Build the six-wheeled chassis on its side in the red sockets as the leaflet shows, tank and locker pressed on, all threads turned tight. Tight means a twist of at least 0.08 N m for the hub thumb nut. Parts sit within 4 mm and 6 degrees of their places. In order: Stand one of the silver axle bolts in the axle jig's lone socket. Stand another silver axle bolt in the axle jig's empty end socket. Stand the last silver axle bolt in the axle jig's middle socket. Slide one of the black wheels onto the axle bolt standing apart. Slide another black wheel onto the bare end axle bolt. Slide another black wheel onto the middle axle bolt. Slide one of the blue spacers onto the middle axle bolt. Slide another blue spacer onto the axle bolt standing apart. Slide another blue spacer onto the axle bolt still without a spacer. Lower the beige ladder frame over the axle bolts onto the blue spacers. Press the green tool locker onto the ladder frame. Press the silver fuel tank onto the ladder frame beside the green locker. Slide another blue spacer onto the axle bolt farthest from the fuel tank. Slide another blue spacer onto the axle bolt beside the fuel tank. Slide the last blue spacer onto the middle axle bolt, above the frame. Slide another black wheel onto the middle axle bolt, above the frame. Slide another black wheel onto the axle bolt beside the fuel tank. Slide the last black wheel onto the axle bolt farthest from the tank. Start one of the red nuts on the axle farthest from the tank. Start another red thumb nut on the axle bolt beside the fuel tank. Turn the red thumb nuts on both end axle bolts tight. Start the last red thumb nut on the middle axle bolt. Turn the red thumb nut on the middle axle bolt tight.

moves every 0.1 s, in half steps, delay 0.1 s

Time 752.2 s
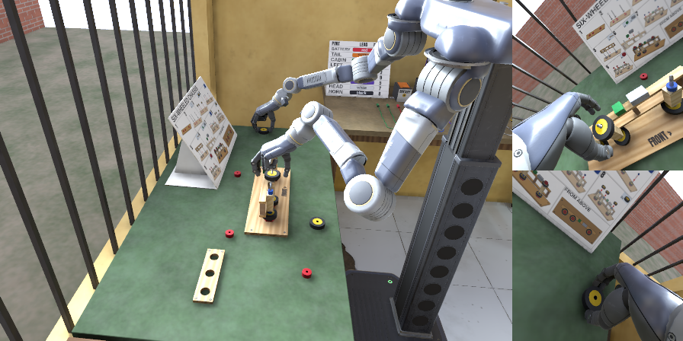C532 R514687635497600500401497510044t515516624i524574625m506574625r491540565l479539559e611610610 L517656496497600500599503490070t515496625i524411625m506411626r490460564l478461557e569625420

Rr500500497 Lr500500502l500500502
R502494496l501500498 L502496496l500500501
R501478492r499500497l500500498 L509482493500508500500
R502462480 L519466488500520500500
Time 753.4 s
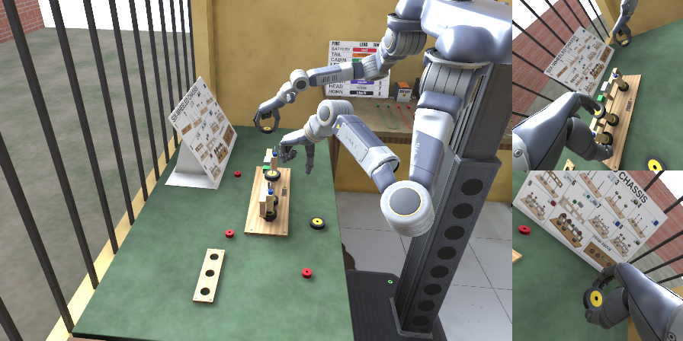C532 R517668599497600500401497510041t515517624i524572625m506574625r490541557l478541552e621609611 L536642485498600501562502422070t515496625i524411625m506411626r490460566l479461560e580611392

R509458390t500509499i499498500m500494498r499501499e476522483 L539564474502566498500
R507458388e463518484 L537574476500566500500
R507458390e454518481 L537578476500566500500
R509458392e444518476 L537576476500566498500
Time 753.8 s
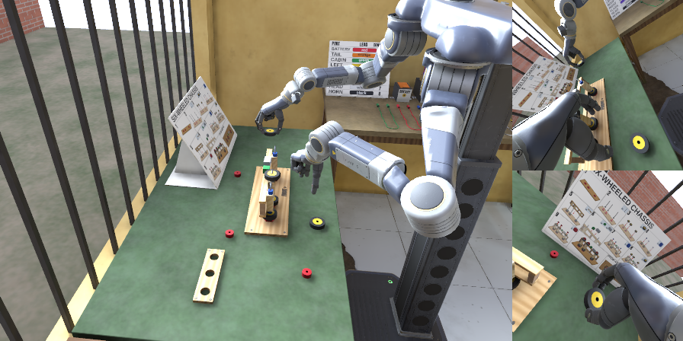C532 R519659574497600500401497510041t516517625i524571625m506574625r490542556l478541551e616614607 L545655479499600502515502401070t515496625i524411625m506411626r490460566l479461560e584603385

R511458391e434516473 L534576479500560500500
R509458390e425512468 L530576483502552500500
R509460394e419508464 L519570488500532500500
R510466406e423504462 L511558495500514500500
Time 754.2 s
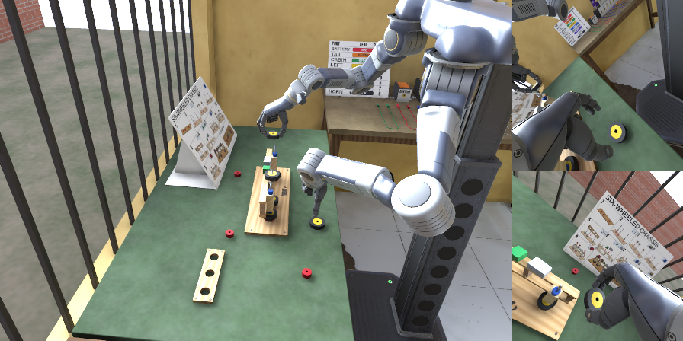C532 R520650550497600500401497510041t515517625i523571625m506574625r490542556l478542551e603618601 L552673475501600503470503405070t515496625i524411625m506411626r490460566l479461560e581604387

R509490437e453504471 L504534498
R505510468 L502512500
R503514490 L502502502
R502508498
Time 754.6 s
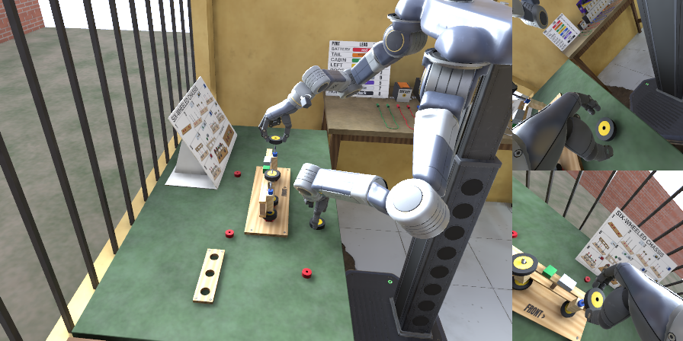C532 R521647535498600501401497510041t516517625i523571625m506574625r490542556l478542551e592619595 L553681474502600503464503407070t515496625i524411625m506411626r490460566l479461560e581608389

Rt499509499i500499500r500501500
R502500500
hold
hold
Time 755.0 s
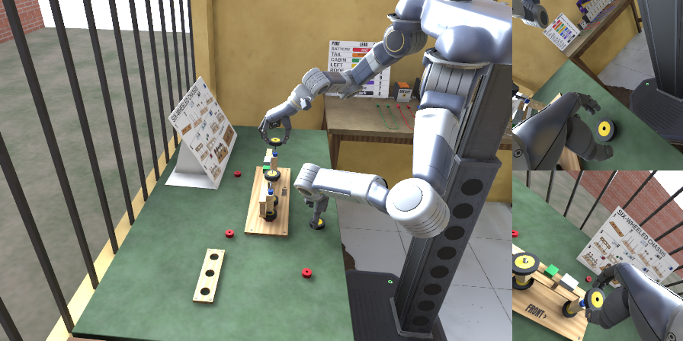C532 R521648535498600500401498510041t515517625i524571625m506575625r490543556l478542551e592619595 L553681474501600503465503407070t515496625i524411625m506411626r490460566l479461560e581608389

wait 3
R502500502 L502498502
hold
hold
L502500500
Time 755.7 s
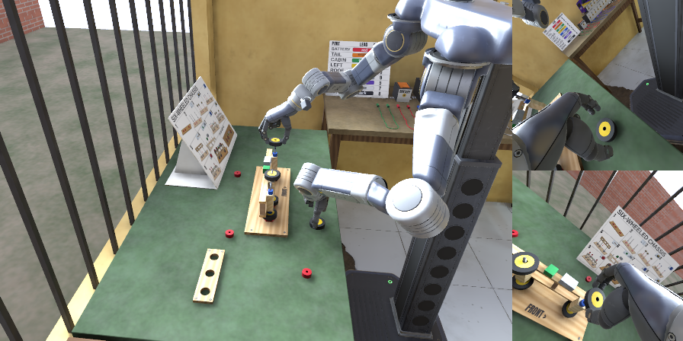C532 R521648535498600500401498510041t515517625i524571625m506575625r490543556l478542551e592619595 L553681474501600503465503407070t515496625i524411625m506411626r490460566l479461560e581608389

hold
R502500498
R503500494
R503500494
R500500496
R500508498
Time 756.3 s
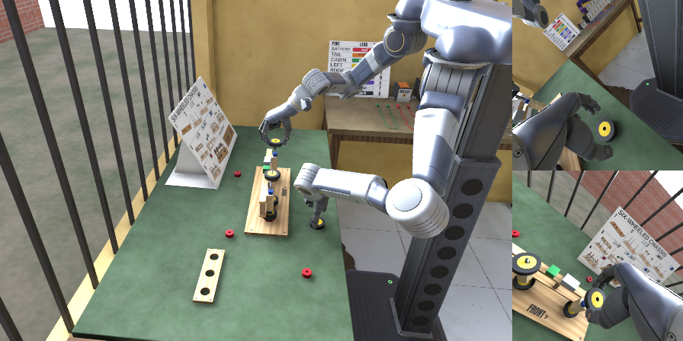C532 R521648534498600500401498510041t515517625i524571625m506575625r490543556l478542551e592620594 L553681474501600503465503407070t515496625i524411625m506411626r490460566l479461560e581608390

R502520500
R502532502
R504538502
R504530500
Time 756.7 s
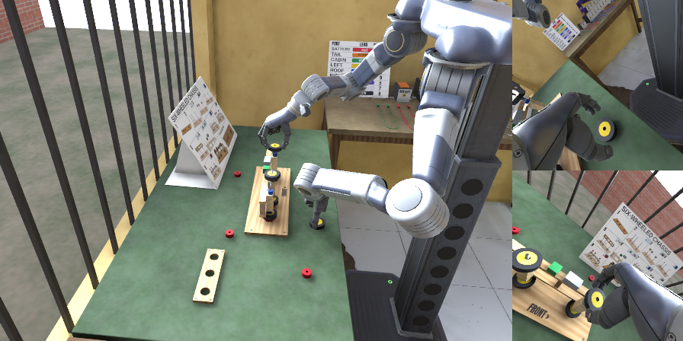C532 R521654534498600500401498510041t515517625i524571625m506575625r490543556l478542551e594621594 L553681474501600503465503407070t515496625i524411625m506411626r490460566l479461560e581608390

hold
hold
hold
Rt500506499i500499500m499495499 L500510502t500498500i500504500m500504500
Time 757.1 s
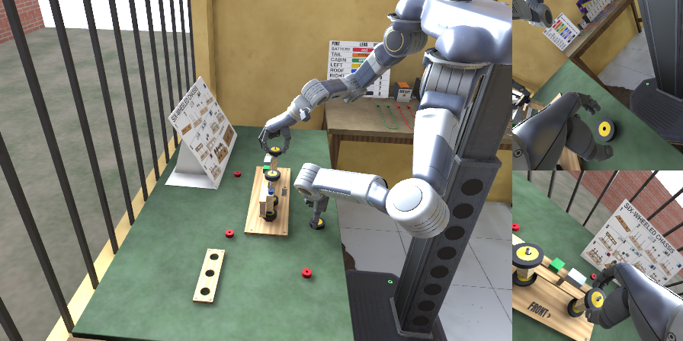C532 R521657534498600500401498510041t515517625i524571625m506575625r490543556l478542551e596622593 L553681474501600503465503407070t515496625i524411625m506411626r490460566l479461560e581608390

Rt500502500m500498500 L500518502t500497500i500505500m500505500
R502496500t500499500i500501500m500501500 L502520500i500505500
Rt500498500i500502500m501502500 L502520500t500497500i500505500m500505500
R502496500t500497500i500504500m500503500 L502512500t500497500i500505500m500505500
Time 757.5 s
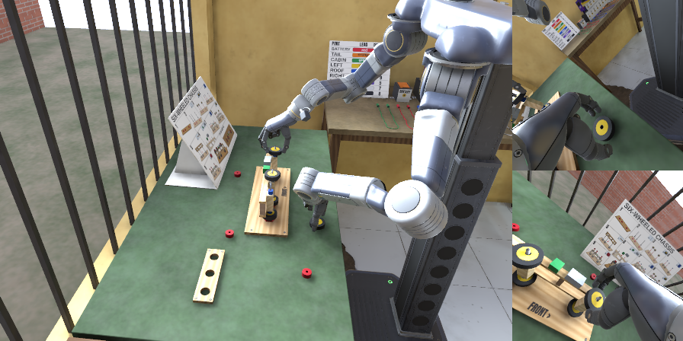C532 R521656534498600500401498510043t515516625i524572625m506576626r490543556l478542551e596622593 L553685474501600503465503407062t515493625i524417625m506415626r490460566l479461560e581609391

Rt500496500i500505500m500504500 L502504500i500505500m500506500
Rt500494500i500510500m500507500r500499502l500500503 Lt500497500i500505500m500506500
Rr500498506l500499503 Lt500496500i500505500m500506500
Rr500499504l501498506 Li500505500m500506500
